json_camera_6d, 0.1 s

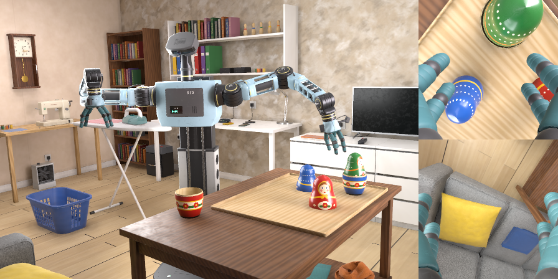R -515 -69 1897, 3 98 17, 97 1 -24, 112, tips 19 -66 131, 19 66 131, -19 66 131, -19 -66 131. L 571 40 1868, 28 95 16, 5 15 -99, 78, tips 19 47 131, 19 -47 131, -19 -47 131, -19 47 131. Base. Camera 1339, -3 -99 -17
{"right": {"position": [-0.515, -0.069, 1.897], "rotation": [0.238, -0.174, 0.956, 0.971, 0.009, -0.240], "gripper": 0.112, "thumb": [0.019, -0.066, 0.131], "index": [0.019, 0.066, 0.131], "middle": [-0.019, 0.066, 0.131], "ring": [-0.019, -0.066, 0.131]}, "left": {"position": [0.571, 0.040, 1.868], "rotation": [0.959, -0.284, 0.000, 0.045, 0.153, -0.987], "gripper": 0.078, "thumb": [0.019, 0.047, 0.131], "index": [0.019, -0.047, 0.131], "middle": [-0.019, -0.047, 0.131], "ring": [-0.019, 0.047, 0.131]}, "base": [0.000, 0.000, 0.000]}

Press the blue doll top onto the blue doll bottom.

{"right": {"position": [-0.515, -0.069, 1.897], "rotation": [0.238, -0.173, 0.956, 0.971, 0.008, -0.240], "gripper": 0.112, "thumb": [0.019, -0.066, 0.131], "index": [0.019, 0.066, 0.131], "middle": [-0.019, 0.066, 0.131], "ring": [-0.019, -0.066, 0.131]}, "left": {"position": [0.504, 0.051, 1.903], "rotation": [0.952, -0.306, 0.020, 0.071, 0.159, -0.985], "gripper": 0.079, "thumb": [0.019, 0.048, 0.131], "index": [0.019, -0.048, 0.131], "middle": [-0.019, -0.047, 0.131], "ring": [-0.019, 0.048, 0.131]}, "base": [0.000, 0.000, 0.000]}
